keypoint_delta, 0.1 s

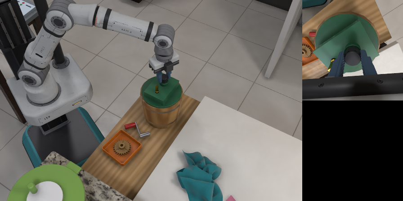R 30 1060 915, 0 100 0, 87 0 49, 30. Camera 1306, -2 80 60, 100 2 0

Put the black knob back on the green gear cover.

R501502501522500526474501474
